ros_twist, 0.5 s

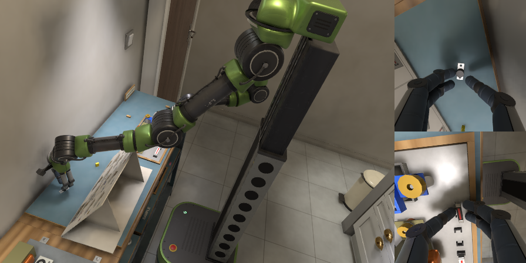R 359 -101 43, 0 0 -100, -100 1 0, 13, tips 0 -16 145, 12 13 146, -12 15 146. L 634 400 60, -8 4 -100, 90 -42 -9, 17, tips 0 17 145, 12 -16 147, -12 -16 147. Base. Camera 132 1035 1021, 6 -78 -62, -95 -24 21

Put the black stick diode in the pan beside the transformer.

right_twist: {linear: {x: 0.004, y: 0.000, z: -0.003}, angular: {x: 0.00, y: 0.00, z: 0.13}}
right_gripper: {position: 0.008}
right_thumb: {thumb_x: 0.000, thumb_y: 0.009, thumb_z: -0.001}
right_index: {index_x: 0.000, index_y: -0.009, index_z: 0.001}
right_middle: {middle_x: 0.000, middle_y: -0.009, middle_z: 0.000}
left_twist: {linear: {x: -0.001, y: 0.000, z: 0.000}, angular: {x: 0.00, y: 0.00, z: 0.00}}
left_gripper: {position: 0.017}
left_thumb: {thumb_x: 0.000, thumb_y: 0.000, thumb_z: 0.000}
left_index: {index_x: 0.000, index_y: 0.000, index_z: 0.000}
left_middle: {middle_x: 0.000, middle_y: 0.000, middle_z: 0.000}
cmd_vel: {linear: {x: 0.000, y: 0.000}, angular: {z: 0.000}}
